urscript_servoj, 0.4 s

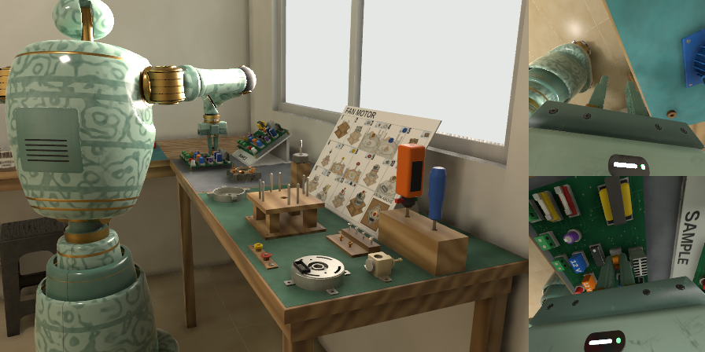R joints 105 37 -110 84 -110 86 -10, 576 -233 47, -1 0 -100, 50 -87 0, 11. L joints 91 60 -83 123 120 -111 -1, 434 254 95, 0 0 -100, 99 -17 0, 32. Torso joints 237. Base. Camera -1164 -739 389, 96 16 -24, 16 -99 -1
servoj([1.8388, 0.6512, -1.9115, 1.4587, -1.9265, 1.5088, -0.1711]) # right
rq_move(230) # right
servoj([1.5871, 1.0404, -1.4445, 2.1470, 2.0905, -1.9381, -0.0102]) # left
rq_move(182) # left
set_torso([0.237])
set_base([0.000, 0.000, 0.0000])

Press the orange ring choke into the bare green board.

servoj([1.8166, 0.6477, -1.9124, 1.4471, -1.9306, 1.4882, -0.1669]) # right
rq_move(254) # right
servoj([1.5875, 1.0375, -1.4448, 2.1427, 2.0915, -1.9391, -0.0110]) # left
set_base([0.000, 0.000, 0.0003])
